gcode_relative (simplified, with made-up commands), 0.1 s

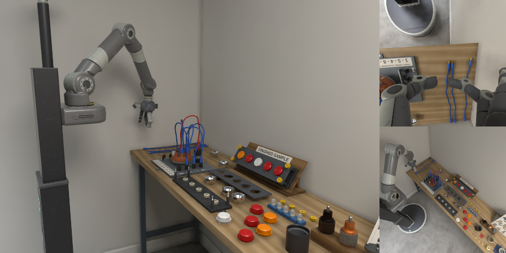R 529 278 192, -2 5 -100, 19 98 5, 21, tips 0 -23 158, 30 124 157, 0 21 160, -30 124 157. Base. Camera -228 -1531 558, 51 84 -18, 86 -51 1

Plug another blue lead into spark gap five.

G91 G1 X0.3 Y7.1 Z-23.8 A0.0 B0.0 C0.0 S20.1
